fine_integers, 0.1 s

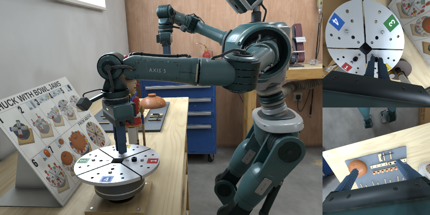R 402 -108 283, 0 0 -100, 0 100 0, 110. L 463 545 125, 0 0 -100, 55 -83 0, 10. Base. Camera 262 1182 403, 14 -96 -26, -99 -12 -6
40217,-10832,28278,-50,-31408,-7,11000,46285,54511,12510,-30068,-9098,6,1040,0,0,0

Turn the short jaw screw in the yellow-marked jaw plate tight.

40215,-10818,28308,-46,-31408,-9,11000,46270,54518,12522,-30801,-6174,5,2540,-1,-9,0
